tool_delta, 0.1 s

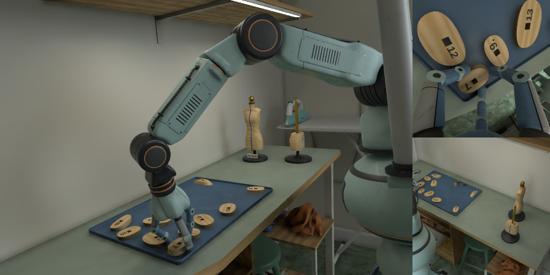R -94 390 736, 17 96 24, 98 -15 -10, 42, tips 0 -31 147, 21 12 145, -27 17 147. Base. Camera 419, -2 19 98, 100 9 0

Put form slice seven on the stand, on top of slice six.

R520501483500499502485t500504499i500500500m505495498
